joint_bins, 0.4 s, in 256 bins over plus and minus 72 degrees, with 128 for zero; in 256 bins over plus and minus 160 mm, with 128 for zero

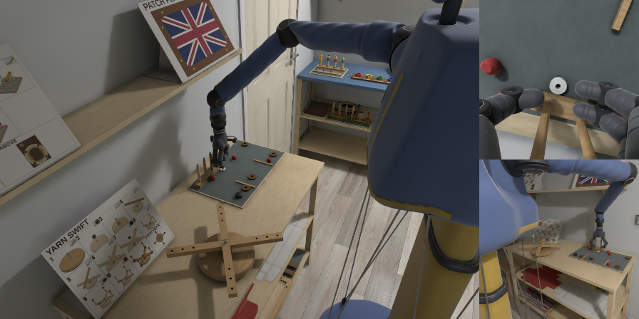R joints 85 39 -123 78 -54 4 42, 822 -382 57, -2 0 -100, 1 100 0, 36, tips 0 -30 158, 15 29 160, -15 29 160. Torso joints 942. Base. Camera 282 993 1112, 25 -78 -58, -96 -28 -4

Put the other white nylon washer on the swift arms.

128 128 128 128 129 128 128 61 128 128 128 128 128 128 128 128 128 130 128 128 128
